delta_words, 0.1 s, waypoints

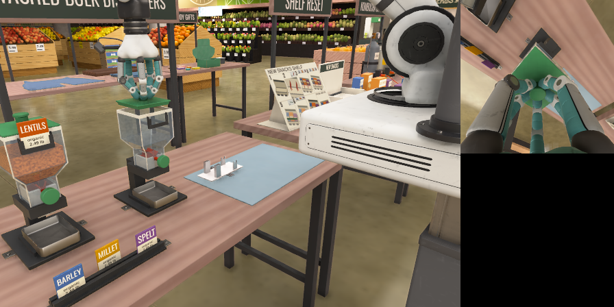R -234 162 885, 0 100 0, 80 0 59, 17, tips 0 -17 146, 17 -5 146, 10 14 146, -9 13 146, -15 -5 146. Base. Camera 480, 0 36 93, 100 1 0

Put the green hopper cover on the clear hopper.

R down 8 near 1 close 14t500511493i482506489m490486490r512486489l515504491 B500500500
